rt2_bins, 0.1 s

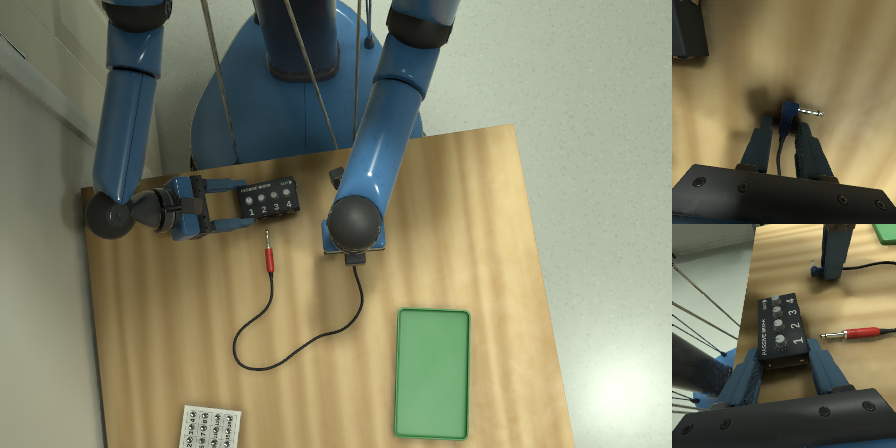R 344 -87 29, -15 80 -58, 98 18 0, 55. L 413 98 17, 0 0 -100, -4 100 0, 30. Base. Camera 583 78 1354, -15 -1 -99, 3 100 -1

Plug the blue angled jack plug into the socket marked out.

0 128 128 128 128 128 128 134 128 128 127 128 128 128 175 128 128 128
